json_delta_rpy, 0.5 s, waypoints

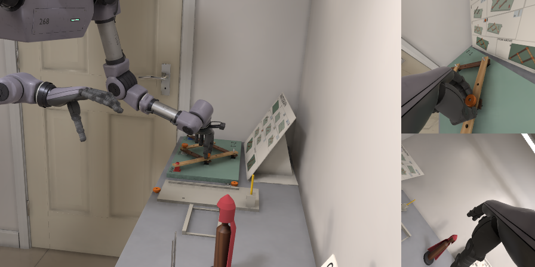R 350 -149 346, 70 8 -71, 60 48 64, 96, tips 15 -12 123, 26 105 124, 5 106 125, -16 106 122, -40 102 103. L 343 494 63, 0 -1 -100, 30 -95 1, 28, tips 15 -25 124, 22 -69 125, 5 -68 125, -11 -40 66, -27 -38 60. Base. Camera 1070 -998 690, -43 85 -31, 88 47 6

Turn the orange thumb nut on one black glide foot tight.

{"right": {"position": {"x": 0.4, "y": 0.0, "z": 0.0}, "rotation": {"roll": 0.1, "pitch": 0.0, "yaw": 0.1}, "index": {"index_x": 0.0, "index_y": -0.1, "index_z": 0.0}, "middle": {"middle_x": 0.0, "middle_y": -0.1, "middle_z": 0.0}, "ring": {"ring_x": 0.0, "ring_y": -0.1, "ring_z": 0.0}}, "left": {"position": {"x": 1.9, "y": 0.5, "z": 1.1}, "rotation": {"roll": 0.6, "pitch": 0.6, "yaw": 40.6}, "thumb": {"thumb_x": 0.6, "thumb_y": -0.5, "thumb_z": 0.0}, "index": {"index_x": -0.2, "index_y": 0.4, "index_z": 0.0}, "middle": {"middle_x": 0.0, "middle_y": 0.1, "middle_z": 0.0}, "ring": {"ring_x": -0.1, "ring_y": 0.0, "ring_z": -0.3}, "little": {"little_x": 0.0, "little_y": 0.0, "little_z": 0.1}}, "base": {"forward": 0.1, "left": -0.1, "turn_left": 0.0}}
